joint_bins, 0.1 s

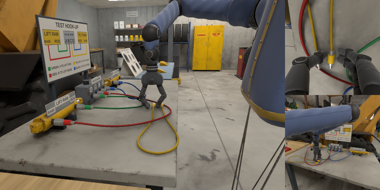R joints 107 42 -122 129 -67 -2 164, 570 -209 22, -1 0 -100, 99 15 -1, 28, tips 0 -26 177, 15 25 178, -15 24 178. Torso joints 679. Base. Camera 332 758 354, 28 -92 -27, -96 -28 -2

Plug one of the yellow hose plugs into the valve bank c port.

128 129 128 128 128 128 127 48 128 128 128 128 128 128 128 128 128 128 128 128 128
